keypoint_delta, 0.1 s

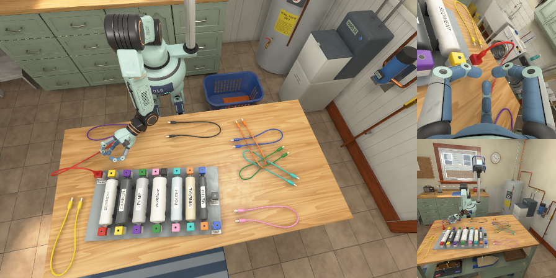R -409 828 311, -68 29 -67, -74 -25 63, 21, tips 0 -18 133, 16 9 133, -16 9 133. Base. Camera 937, 4 90 44, 100 -4 0

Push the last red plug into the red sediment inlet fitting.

R479487518519536508522546500t500500500i500500500m500500500 B500500500
